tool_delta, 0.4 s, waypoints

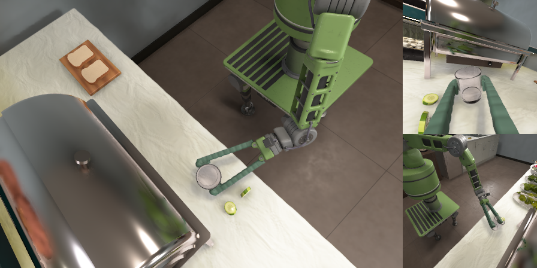R -95 856 274, -91 27 -33, -41 -36 84, 77. Camera 927, -12 89 44, 99 14 0

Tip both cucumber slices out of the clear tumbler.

R499523557500499533487
